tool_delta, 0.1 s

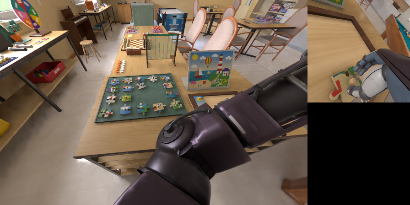R 437 467 305, -1 100 1, 84 0 54, 31, tips 13 17 105, 20 61 105, 5 61 105, -9 34 53, -18 34 47. Base. Head -60 48. Camera 509, 0 74 67, 100 0 0

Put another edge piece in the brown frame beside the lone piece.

R518487484500500500501t500500500i500501500m500501500r500500501l500500501 B500500500
